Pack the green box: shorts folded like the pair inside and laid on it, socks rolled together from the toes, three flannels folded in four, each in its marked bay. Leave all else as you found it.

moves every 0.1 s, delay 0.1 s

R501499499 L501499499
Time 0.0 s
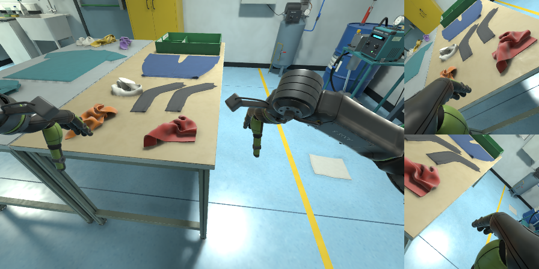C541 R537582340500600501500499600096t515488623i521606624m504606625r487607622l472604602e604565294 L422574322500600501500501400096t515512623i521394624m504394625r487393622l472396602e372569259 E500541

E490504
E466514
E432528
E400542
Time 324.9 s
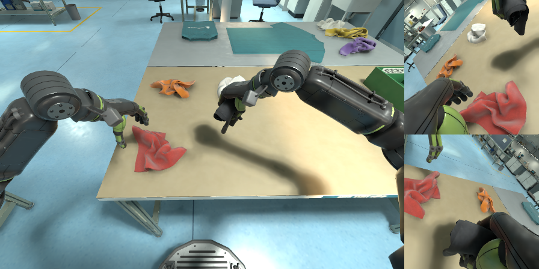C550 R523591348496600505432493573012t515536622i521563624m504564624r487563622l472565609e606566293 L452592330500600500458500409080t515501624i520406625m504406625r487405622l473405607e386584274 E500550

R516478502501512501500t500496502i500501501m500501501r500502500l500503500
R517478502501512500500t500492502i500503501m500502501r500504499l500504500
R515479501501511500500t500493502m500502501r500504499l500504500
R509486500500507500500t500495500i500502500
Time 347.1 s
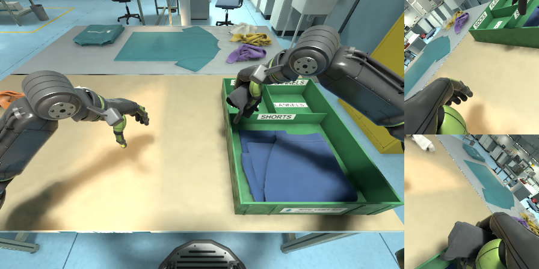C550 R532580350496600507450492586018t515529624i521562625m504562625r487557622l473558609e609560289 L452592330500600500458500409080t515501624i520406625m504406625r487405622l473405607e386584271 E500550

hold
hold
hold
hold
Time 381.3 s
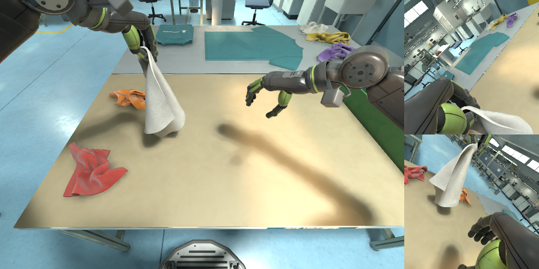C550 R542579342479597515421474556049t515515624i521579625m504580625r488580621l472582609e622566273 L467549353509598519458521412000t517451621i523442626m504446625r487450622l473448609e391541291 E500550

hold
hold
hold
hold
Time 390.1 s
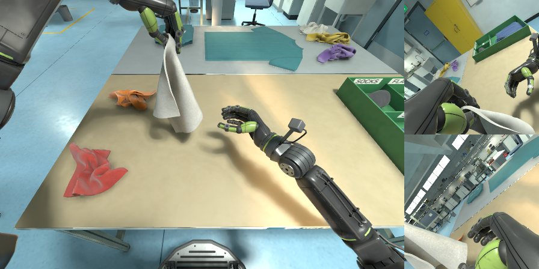C550 R518589341404509527527500596045t515517624i521577625m504577625r488578621l472579609e600615249 L482544355520598507408521467000t517450621i523441627m503447624r487450622l473448609e406543303 E500550

hold
hold
hold
hold
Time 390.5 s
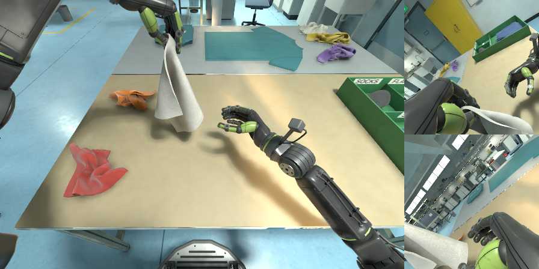C550 R518589341404509527527499596045t515517624i521577625m504577625r488578621l472579609e600615249 L482544355520598507408521467000t517450621i523441627m503447624r487450622l473448609e406543303 E500550

hold
hold
hold
hold
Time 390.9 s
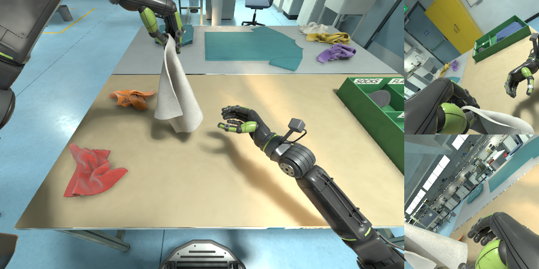C550 R518589341404509527527499596045t515517624i521577625m504577625r488578621l472579609e600615249 L482544355520598507408521467000t517450621i523441627m503447624r487450622l473448609e406543303 E500550

hold
hold
hold
hold
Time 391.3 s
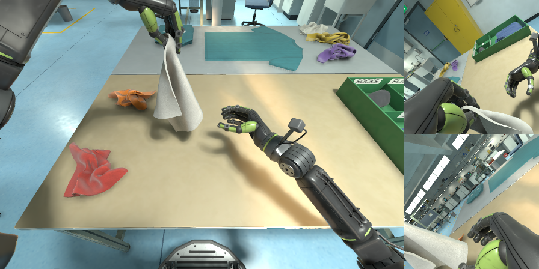C550 R518589341404509527527499596045t515517624i521577625m504577625r488578621l472579609e600615249 L482544355520598507408521467000t517450621i523441627m503447624r487450622l473448609e406543303 E500550

hold
hold
hold
hold
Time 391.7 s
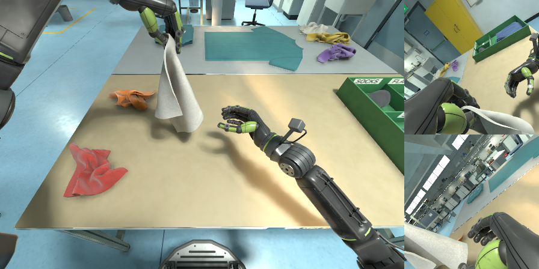C550 R518589341404509527527500596045t515517624i521577625m504577625r488578621l472579609e600615249 L482544355520598507408521467000t517450621i523441627m503447624r487450622l473448609e406543303 E500550

hold
hold
hold
hold
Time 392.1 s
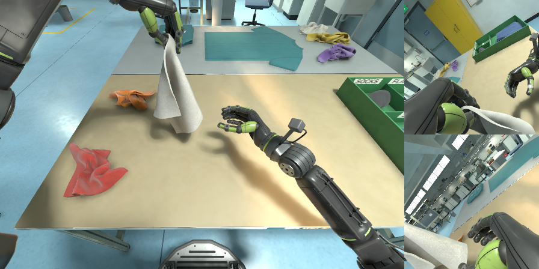C550 R518589341404509527527500596045t515517624i521577625m504577625r488578621l472579609e600615249 L482544355520598507408521467000t517450621i523441627m503447624r487450622l473448609e406543303 E500550

hold
hold
hold
hold
hold
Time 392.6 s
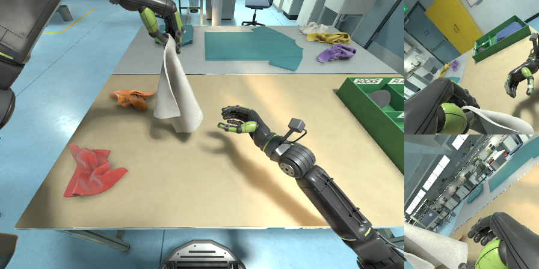C550 R518589341404509527527500596045t515517624i521577625m504577625r488578621l472579609e600615249 L482544355520598507408521467000t517450621i523441627m503447624r487450622l473448609e406543303 E500550

hold
hold
hold
hold
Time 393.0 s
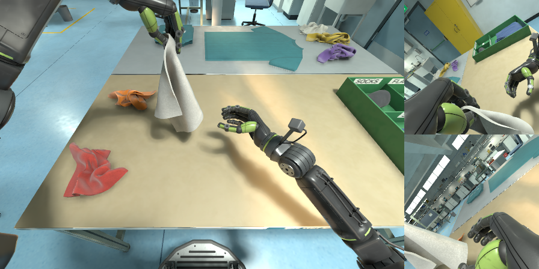C550 R518589341404509527527500596045t515517624i521577625m504577625r488578621l472579609e600615249 L482544355520598507408521467000t517450621i523441627m503447624r487450622l473448609e406543303 E500550

hold
hold
hold
hold
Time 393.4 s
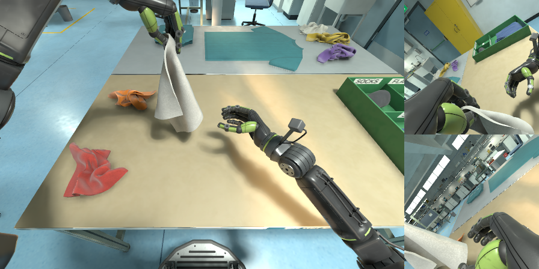C550 R518589341404509527527500596045t515517624i521577625m504577625r488578621l472579609e600615249 L482544355520598507408521467000t517450621i523441627m503447624r487450622l473448609e406543303 E500550

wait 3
R497499499
R485497500
R472495501500502500500
R465494502
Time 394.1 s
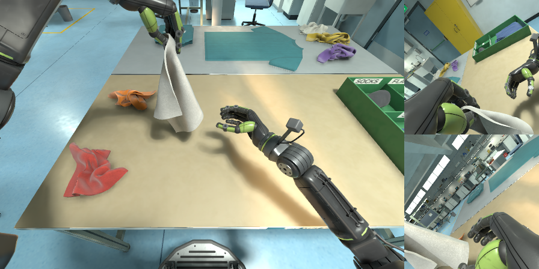C550 R517589341404509527527500596045t515517624i521577625m504577625r488578621l472579609e597616250 L482544355520598507408521467000t517450621i523441627m503447624r487450622l473448609e406543303 E500550

R464494501500502500500e457519512
R465494501500503500500e458515511
R466495501e458512509
R472496502e468506508
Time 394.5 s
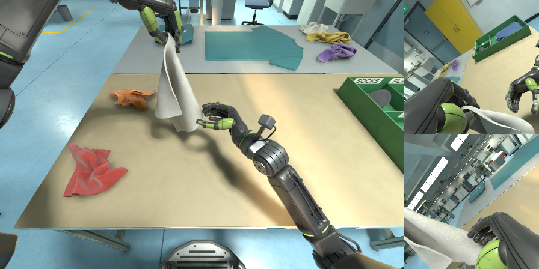C550 R501587343405509530530500595045t515517624i521577625m504577625r488578621l472579609e579624254 L482543355520598506408521467000t517450621i523441627m503447624r487450622l473448609e406543303 E500550

R478499502500499500500e480502508
R481499502e490498511
R482499502500498500500e496496514
R482499502e498495515
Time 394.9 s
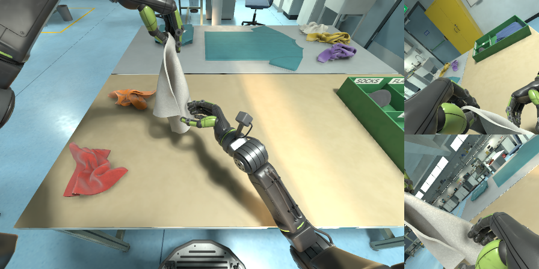C550 R490586344405509530530500595045t515517624i521577625m504577625r488578621l472579609e569625258 L482543355520598507408521467000t517450621i523441627m503447624r487450622l473448609e406543303 E500550

R482499502500498500500e498495515
R482499502500498500500e493496513
R483499502e489498509
R489499501500499500500e492499505
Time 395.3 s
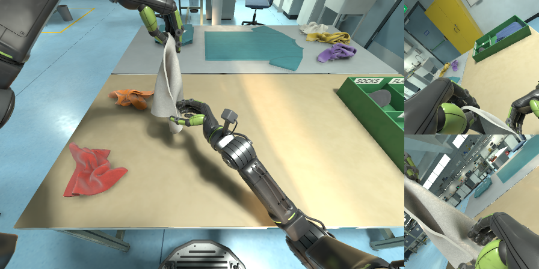C550 R483586345404509527527500596045t515517624i521577625m504577625r488578621l472579609e567624264 L482543355520598507408521467000t517450621i523441627m503447624r487450622l473448609e406543303 E500550

hold
hold
hold
hold
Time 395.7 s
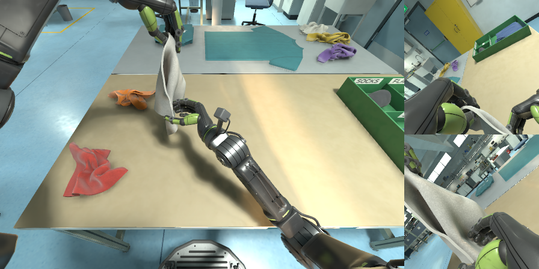C550 R479586346404509526526500596045t515517624i521577625m504577625r488578621l472579609e565623265 L482543355520598507408521467000t517450621i523441627m503447624r487450622l473448609e406543303 E500550

hold
R502499499
hold
hold
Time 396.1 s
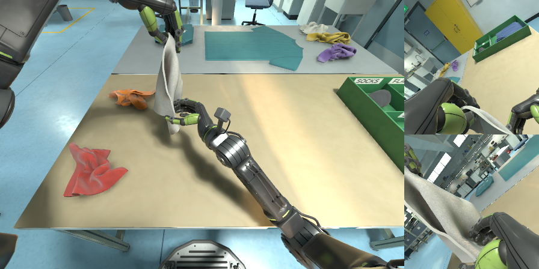C550 R479586346404509526526500596045t515517624i521577625m504577625r488578621l472579609e565623265 L482543355520598507408521467000t517450621i523441627m503447624r487450622l473448609e406543303 E500550

hold
hold
hold
hold
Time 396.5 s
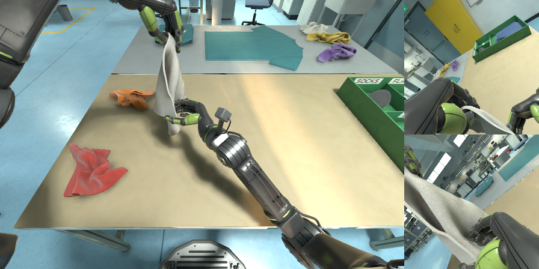C550 R479586346404509526526500596045t515517624i521577625m504577625r488578621l472579609e565623265 L482543355520598507408521467000t517450621i523441627m503447624r487450622l473448609e406543303 E500550

hold
hold
hold
hold
